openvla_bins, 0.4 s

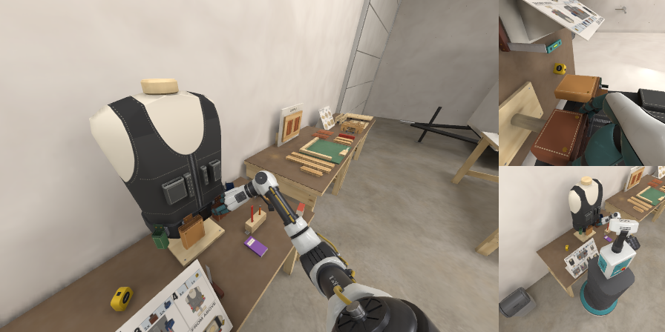R -110 172 724, -62 29 73, -63 37 -68, 85, tips 15 -4 125, 23 96 126, 6 97 126, -10 43 56, -22 42 51. Base. Head -35 30. Camera 816, 0 -86 -51

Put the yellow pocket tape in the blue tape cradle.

142 122 113 128 127 130 244 128 126 128 128 132 127 128 131 128 128 127 132 128 128 130 128 128 128 128 128
